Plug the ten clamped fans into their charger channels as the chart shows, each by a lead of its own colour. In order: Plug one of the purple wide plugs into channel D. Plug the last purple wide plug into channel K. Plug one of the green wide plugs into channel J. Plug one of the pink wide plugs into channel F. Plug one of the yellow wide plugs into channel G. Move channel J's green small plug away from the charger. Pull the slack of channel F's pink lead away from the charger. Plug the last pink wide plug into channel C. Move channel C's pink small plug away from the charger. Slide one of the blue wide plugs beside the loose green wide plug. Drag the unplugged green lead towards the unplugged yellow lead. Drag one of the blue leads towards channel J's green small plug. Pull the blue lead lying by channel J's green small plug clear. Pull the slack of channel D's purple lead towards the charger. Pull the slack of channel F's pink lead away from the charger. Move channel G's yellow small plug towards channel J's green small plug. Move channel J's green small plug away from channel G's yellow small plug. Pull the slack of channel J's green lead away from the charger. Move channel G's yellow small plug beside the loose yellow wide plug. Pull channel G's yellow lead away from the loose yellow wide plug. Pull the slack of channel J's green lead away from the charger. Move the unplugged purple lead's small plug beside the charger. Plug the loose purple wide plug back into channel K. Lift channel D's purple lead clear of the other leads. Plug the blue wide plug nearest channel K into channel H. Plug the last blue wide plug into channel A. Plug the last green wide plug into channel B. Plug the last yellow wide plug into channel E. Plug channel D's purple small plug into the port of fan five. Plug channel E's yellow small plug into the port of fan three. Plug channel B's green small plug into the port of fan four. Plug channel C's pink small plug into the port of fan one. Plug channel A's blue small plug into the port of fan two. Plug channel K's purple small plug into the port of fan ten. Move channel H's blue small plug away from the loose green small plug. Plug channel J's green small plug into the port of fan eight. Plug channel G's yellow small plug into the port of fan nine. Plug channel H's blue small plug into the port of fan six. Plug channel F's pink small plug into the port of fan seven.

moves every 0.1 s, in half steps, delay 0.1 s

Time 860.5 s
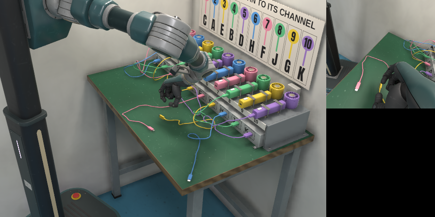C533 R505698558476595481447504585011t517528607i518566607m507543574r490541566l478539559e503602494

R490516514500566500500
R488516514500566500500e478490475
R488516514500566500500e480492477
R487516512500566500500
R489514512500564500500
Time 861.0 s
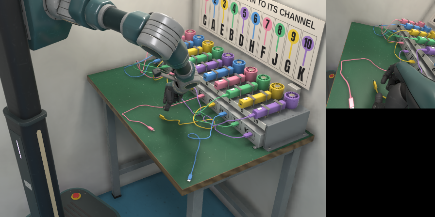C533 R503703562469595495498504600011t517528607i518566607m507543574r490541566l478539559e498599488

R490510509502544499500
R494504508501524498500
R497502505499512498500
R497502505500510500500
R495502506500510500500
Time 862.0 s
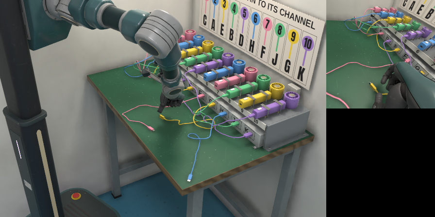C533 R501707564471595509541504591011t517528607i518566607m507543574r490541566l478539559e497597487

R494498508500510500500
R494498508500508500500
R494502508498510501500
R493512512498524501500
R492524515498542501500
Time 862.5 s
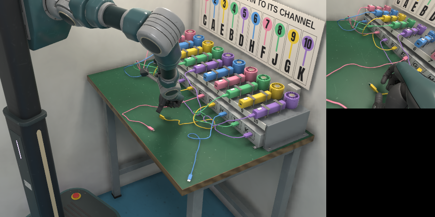C533 R501707565471595512549504587011t517528607i518566607m507543574r490541566l478539559e498596488

R492536515498554501500
R494544514500560500500
R495542510499556498500
R495524506499534498500
hold
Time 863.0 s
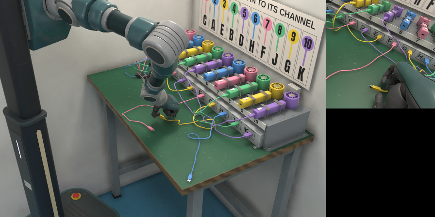C533 R500717569479595523583504556011t517528607i518566607m507543574r490541566l478539559e501606492

R498500501
hold
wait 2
R499498502
R499498504
hold
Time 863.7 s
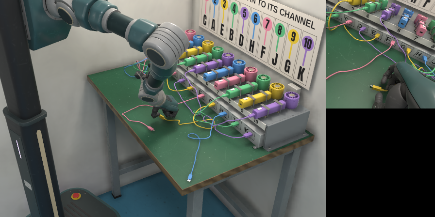C533 R500717569480595523584504554011t517528607i518566607m507543574r490541566l478539559e502608493

hold
hold
R500506508496486495500
R502514514493474490500
R502520514493476490500
R502520508494486495500
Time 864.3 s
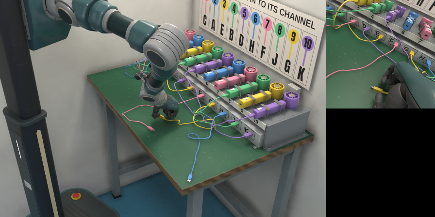C533 R500718570481596521580503560011t517528607i518566607m507543574r490541566l478539559e502609494

R502514508498494499500
R507508508
R510502512
R511500509
R507496502
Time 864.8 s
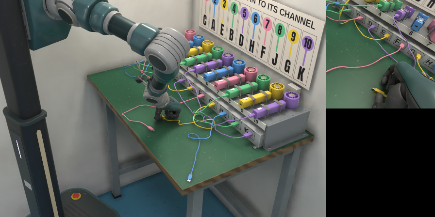C533 R502722572482597516575503567011t517528607i518566607m507543574r490541566l478539559e503613495

R504490493
R501486483
R499486477
R497492484
hold
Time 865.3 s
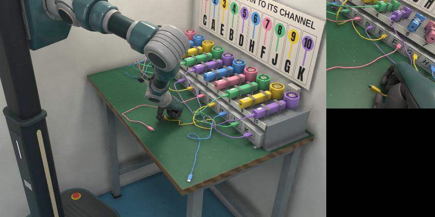C533 R504720570482597516575503567011t517528607i518566607m507543574r490541566l478539559e502610494

R498498501
hold
hold
hold
R499502498510506505500
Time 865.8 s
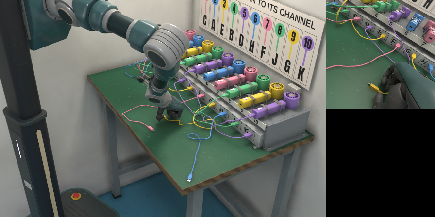C533 R504720569482597516575503567011t517528607i518566607m507543574r490541566l478539559e502609493

R499504496518512511500
R498508492522514516500
R496508493522514516500
R496512495516510512500
R497514497511506507500
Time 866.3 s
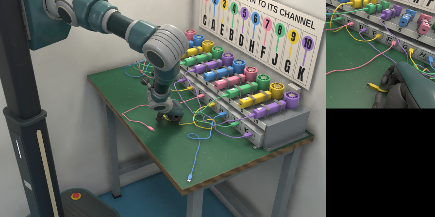C533 R504721568475592531580502560011t517528607i518566607m507543574r490541566l478539559e502610493

R498514501
R498512501
hold
Rt500499500
Rt500502499i500497499m500500499
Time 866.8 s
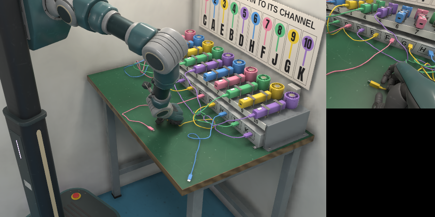C533 R503723568473589536581501558011t518528606i518566607m507543574r490541566l479539559e501612493

Rt500504499i500495499m500500497r500500497l500500497
Rt500505499i501495499
R496504501m500500497r500500497l501501497
Ri500499500m500500497r500500497l501501498
Rt500500501i500500501m500500497l500501498
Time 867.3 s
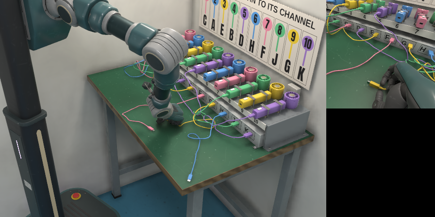C533 R504724568473589536581501558005t518532605i519561606m507543571r490541563l479540556e501612493

Rm500500497r500501498
Rm500501499
Rm500501501r500500501l500499501
Rm500500502r500500502l500499502
Rt499499501i499501501m500500503
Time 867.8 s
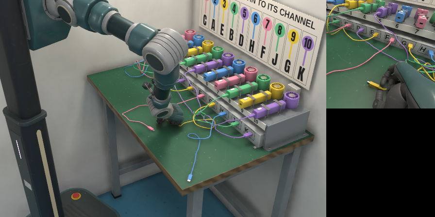C533 R504724568473589536581501558004t518533605i519560606m507544568r490541560l479540554e501612493

Rt500505499i500496499
Rt501512495i502490495m500500499
Rt502518490i504484491m500500497r500500498l500501498
Rt502516491i503486492r500500497l501501498
Rt501513493i502488494m500500497l501501498
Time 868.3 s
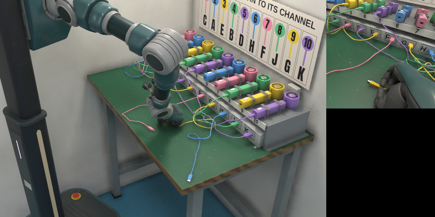C533 R503724568473589536581501558000t519539603i519555604m507544569r490541562l478540556e501612493

Rt501515491i503486492m500500497r500501497l500501498
Rt501516490i503485491m500500497l500500498
Rt502517489i503484490m500500497r499501498l500500498
Rt502517489m500501498r499501498l500501498
hold
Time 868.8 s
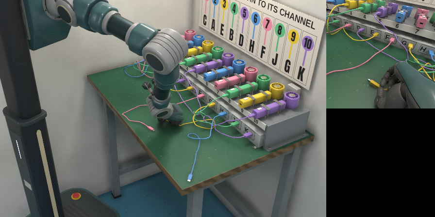C533 R503724568473589536581501558000t519540605i519555606m507544564r490542557l479541552e501612493

Ri504483490e494506494
hold
Re490506488
hold
Rt502518488i504483489e488510489
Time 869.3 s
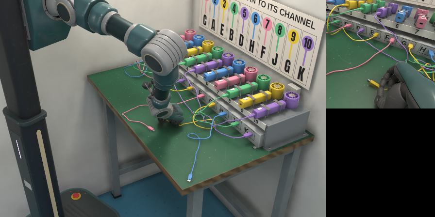C533 R504724568473589536581501558000t519540605i519554607m507545563r490543556l478542551e500613492

hold
Re486512488
hold
Re483514484
Re483514484
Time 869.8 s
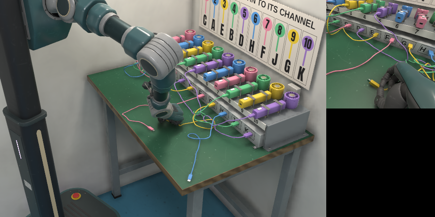C533 R503724568473589536581501558000t519540605i519554607m507545563r490543556l478542551e498614490

Re480514481
Re478516482
Re475518480
R498504499500502500500e473520479
Re473520481
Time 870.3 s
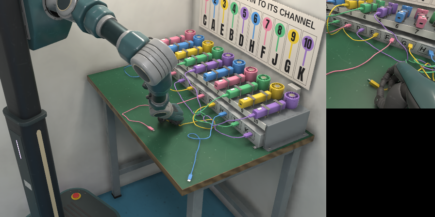C533 R503724568473589536581501558000t519540605i519554607m507545563r490543556l478542551e494617486

Re473518481
R498500501e474516483
R498494499e486504490
R496484499500496500500e498488494
R494472500500490500500t501515491i503486491m500501499r500501499
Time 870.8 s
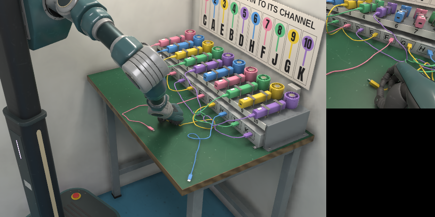C533 R503723568473589536582502557000t519540605i519554607m507545563r490543556l478542551e489620482

R489468497500482500500t500511494i502490494m500501498l500500499
R480472489499464498500t500509495i502492495m500500499
R473476481497446497500t500507496i501493496l500499500
R471480473496438495500t500505497i500495497m500499502r500499501l501499502
R471482473496436495500t500506497i500494497m500499503r500499502e456522473
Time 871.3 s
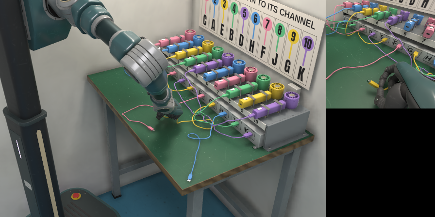C533 R500717565466590528565501576000t519540606i521554608m507545562r490544555l478542550e487614479

R469484472498436494500t501505498i501495498r500499502l501500502e465522481
R470486471499438496500t500504498i500496498m500500503r500499503l501499502e473522487
R472490471499444498500t500505498i500495497m500500503e472530490
R476496470499448498500t500506497l500499502e472536492
R476498468499450496500t501504498i501496498r500500501e487524500
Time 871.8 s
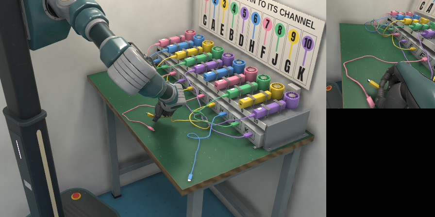C533 R493713557461592506517501599000t518540606i519554608m507544566r490542559l479540553e479618475

R474498468499452496500m500500501
R476498468499452498500i501495497
R477498472499456498500t501505497e511502507
R487498483500474500500e503504503
R492500494498490501500t500504498e498506501
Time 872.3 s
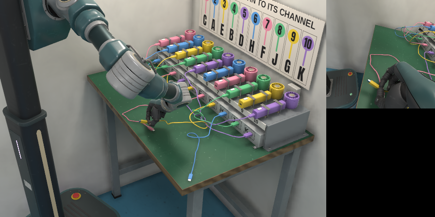C533 R487713548465593490474501597000t518540606i519554608m507544568r490542560l478540554e479620475

R498500499e501504502
Rt501505497i501494497e500502500
Rt500504498i500496498
hold
R498498499501498502500t500505498i501495497
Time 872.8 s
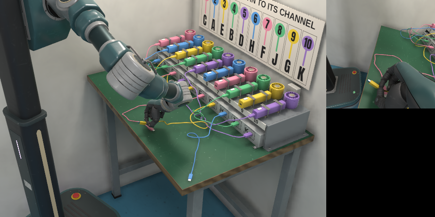C533 R487713547465593487470502595000t518540606i519554608m507544568r490542560l478540554e479621475

R497498489496492507500
R497498476492484515500
R499496469491480517500
R499496469491480519500
R499496469491480519500
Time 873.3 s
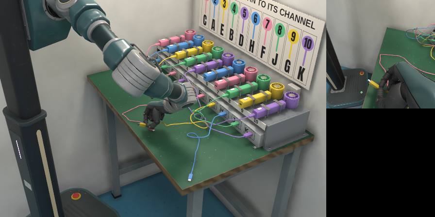C533 R486712542459589480461503592000t518540606i519554608m507544568r490542560l478540554e483620478

R500496471491478517500
R503494470491478513500
R508494470493480511500
R510496470494480508500
R512496471494480506500t501506497i501494496
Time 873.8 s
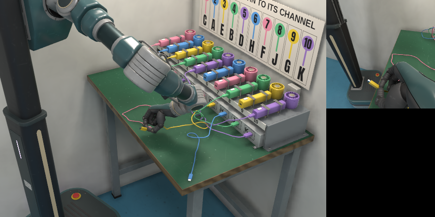C533 R487711534452581466445502583000t518540606i519554608m507544568r490542560l478540554e490620483

R513496473495478504500
R515496473494478502500t501507496i502493496m500500498r500500499l501501499
R512496471495480504500
R512496471495480504500t500504498i500495497
R512496471495480504500
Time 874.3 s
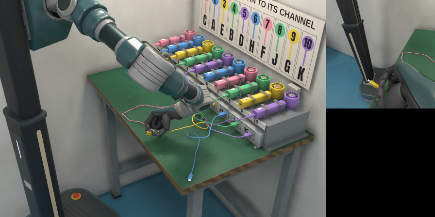C533 R491710526456577454431504572000t518540606i520554609m507544566r490542559l479541554e492622486

R511496476494480502500t500505497i500494496m500500501
R506498486496488501500
Rt501507496i501493496
hold
Rt501508496i502492495m500500499r500500499l500500499
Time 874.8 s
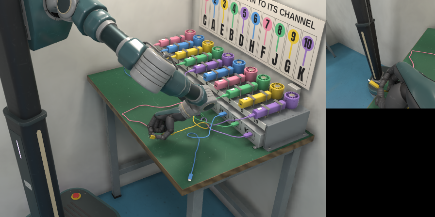C533 R494710521461574446422504563000t517540606i519554608m507544567r490542559l479541553e493624487

hold
Rt501509495i502491494m500501498r500501498
R498500499
Rt501510494i501490493m500501498r500501498l500501499
hold
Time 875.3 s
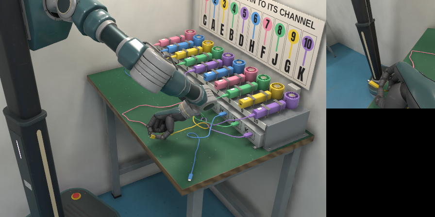C533 R494710521461574446422504563000t518540606i520554609m507545565r490542558l478541552e493624487

R496498499
hold
hold
R500498500499496498500
R517492501502476491500
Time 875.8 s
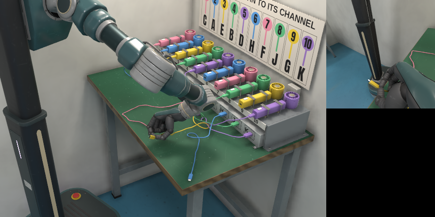C533 R494710521461574446422504563000t517541606i519554609m507545564r490543556l478542551e493623487

R532486503502454485500
R541482504502442480500
R542482502502438480500t502511494i502489493m500500499l500500499
R542482502504438480500t502510495i502490494
R542484500507440481500
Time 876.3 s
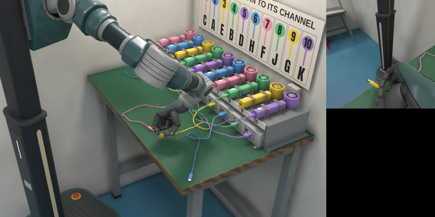C533 R502707521487578439407512535000t517541606i519554609m507545563r490543556l478542551e496622490

R540484500509440481500t501510494
R536484502510440478500
R530484503513444475500
R526486505517446472500
R525488505520446471500t501511493i500488492
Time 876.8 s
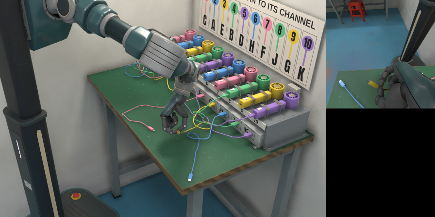C533 R515703522537580453407532481000t518541607i521554609m507545563r490543556l478542551e500612491

R523488506522446470500t502513492i501487491
R523486506523448474500t502515490i501485489
R523486506527448477500t503517489i503483488
R525488505527446479500t503518487i504481486
R522488504528448481500t504520485i505480484
